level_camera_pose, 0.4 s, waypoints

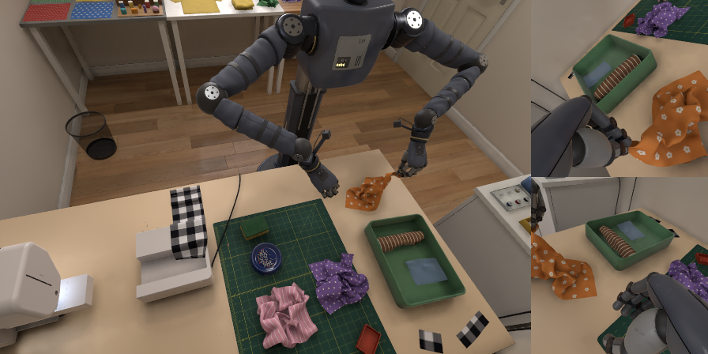R 288 785 550, 25 91 34, 70 7 -71, 34, tips 15 22 124, 21 72 126, 4 71 126, -12 72 122, -28 74 109. L 611 808 640, -7 100 0, 3 0 100, 0, tips 12 -44 125, 22 -50 126, 4 -53 127, -13 -47 121, -28 -49 110. Base. Camera 1677, 6 81 58, 100 -8 0
R572696388525591534570507429034t500500500i500500500m500500500r500500500l500500500 L653702410493600500503500600000t500500500i500500500m500500500r500500500l500500500 B500500500

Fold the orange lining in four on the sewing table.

Rm500501500 L650699408491600500506500600000t506471485i497517491m501512494r500499500
